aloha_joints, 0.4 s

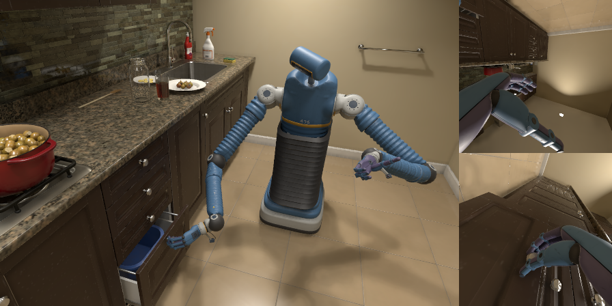R joints 57 30 -42 71 -35 -71 22, 937 -513 239, 5 -92 -38, 99 0 14, 26, tips 15 16 145, 23 59 142, 7 57 144, -11 49 137. L joints 54 54 -28 128 -12 -40 -62, 803 335 766, 76 32 57, -58 74 35, 116, tips 15 27 139, 23 -111 142, 6 -111 142, -11 -112 137. Torso joints 83. Camera 1909 69 1335, -84 -26 -47, -31 95 3
[0.941, 0.946, -0.491, 2.241, -0.207, -0.699, -1.081, 1.00, 0.015, 0.027, 0.139, 0.023, -0.111, 0.142, 0.006, -0.111, 0.142, -0.011, -0.112, 0.137, 0.993, 0.520, -0.736, 1.236, -0.607, -1.244, 0.383, 0.23, 0.015, 0.016, 0.145, 0.023, 0.059, 0.142, 0.007, 0.057, 0.144, -0.011, 0.049, 0.137, 0.083]

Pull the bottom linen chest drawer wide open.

[0.940, 0.948, -0.490, 2.242, -0.207, -0.698, -1.081, 1.00, 0.015, 0.027, 0.139, 0.023, -0.111, 0.142, 0.006, -0.111, 0.142, -0.011, -0.111, 0.137, 1.013, 0.398, -0.781, 1.244, -0.661, -1.364, 0.365, 0.09, 0.016, 0.047, 0.144, 0.020, 0.040, 0.134, 0.006, 0.038, 0.135, -0.010, 0.049, 0.137, 0.083]
